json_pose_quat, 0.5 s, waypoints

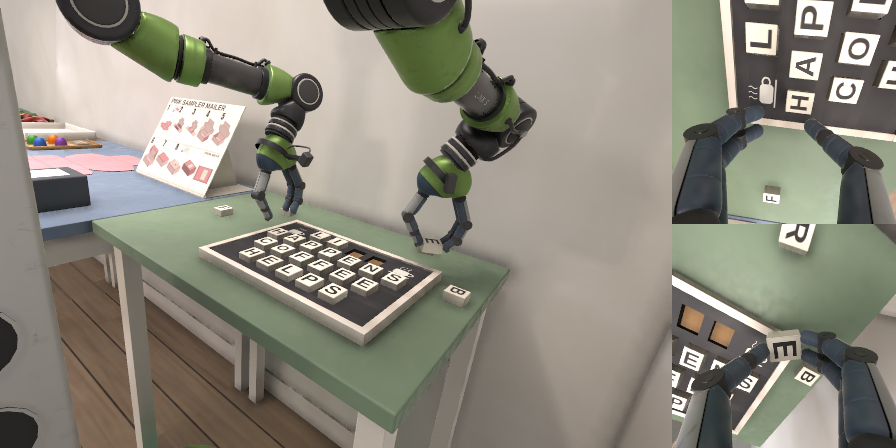R 480 -161 73, 4 3 -100, 68 -73 1, 31, tips 0 -23 145, 12 25 146, -12 25 146. L 352 129 70, 9 -3 -100, -99 -13 -9, 44, tips 0 31 146, 12 -30 146, -12 -30 146. Base. Camera -89 -453 296, 69 65 -32, 71 -70 9
{"right": {"position": [0.480, -0.161, 0.073], "rotation": [0.007, -0.929, -0.368, -0.025], "gripper": 0.031, "thumb": [0.000, -0.023, 0.145], "index": [0.012, 0.025, 0.146], "middle": [-0.012, 0.025, 0.146]}, "left": {"position": [0.352, 0.129, 0.070], "rotation": [0.020, -0.752, 0.658, -0.043], "gripper": 0.044, "thumb": [0.000, 0.031, 0.146], "index": [0.012, -0.030, 0.146], "middle": [-0.012, -0.030, 0.146]}, "base": [0.000, 0.000, 0.000]}

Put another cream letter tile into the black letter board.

{"right": {"position": [0.432, -0.104, 0.068], "rotation": [0.009, -0.736, -0.674, -0.062], "gripper": 0.016, "thumb": [0.000, -0.013, 0.142], "index": [0.012, 0.015, 0.144], "middle": [-0.012, 0.016, 0.143]}, "left": {"position": [0.338, 0.292, 0.061], "rotation": [0.046, -0.754, 0.655, -0.030], "middle": [-0.012, -0.029, 0.146]}}
